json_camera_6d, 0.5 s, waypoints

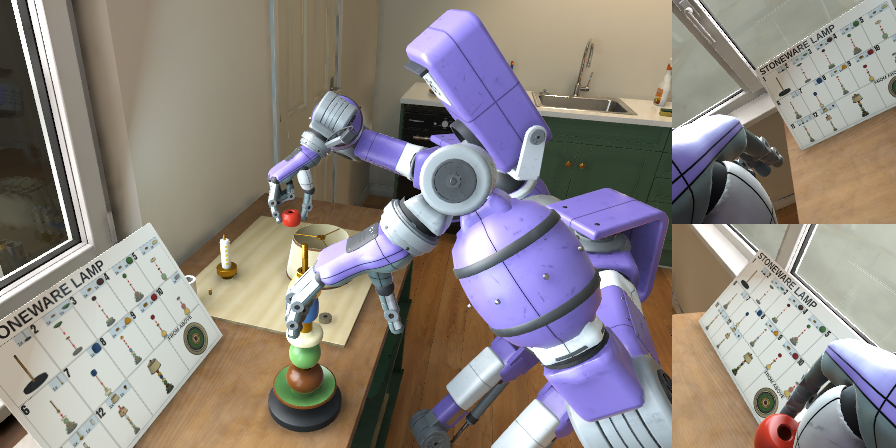R -90 -18 983, 3 96 28, -95 11 -29, 21, tips 15 22 124, 15 72 125, 6 45 63, -10 43 56. L 13 116 585, -3 90 44, 100 6 -7, 96, tips 15 12 123, 21 -106 124, 4 -106 125, -13 -107 122. Base. Camera 722, 3 -90 -44
{"right": {"position": [-0.090, -0.018, 0.983], "rotation": [0.307, 0.262, -0.915, -0.951, 0.114, -0.287], "gripper": 0.021, "thumb": [0.015, 0.022, 0.124], "index": [0.015, 0.072, 0.125], "middle": [0.006, 0.045, 0.063], "ring": [-0.010, 0.043, 0.056]}, "left": {"position": [0.013, 0.116, 0.585], "rotation": [0.089, -0.433, 0.897, 0.996, 0.064, -0.067], "gripper": 0.096, "thumb": [0.015, 0.012, 0.123], "index": [0.021, -0.106, 0.124], "middle": [0.004, -0.106, 0.125], "ring": [-0.013, -0.107, 0.122]}, "base": [0.000, 0.000, 0.000]}

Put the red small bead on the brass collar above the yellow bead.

{"right": {"position": [-0.072, -0.007, 0.792], "rotation": [0.707, 0.162, -0.689, -0.701, 0.291, -0.651], "gripper": 0.006, "thumb": [0.016, 0.033, 0.121], "index": [0.016, 0.060, 0.123], "middle": [0.006, 0.045, 0.063], "ring": [-0.010, 0.043, 0.056]}, "left": {"position": [0.014, 0.117, 0.585], "rotation": [0.089, -0.433, 0.897, 0.996, 0.065, -0.068], "gripper": 0.096, "thumb": [0.015, 0.012, 0.123], "index": [0.021, -0.106, 0.124], "middle": [0.004, -0.106, 0.125], "ring": [-0.013, -0.107, 0.122]}, "base": [0.000, 0.000, 0.000]}
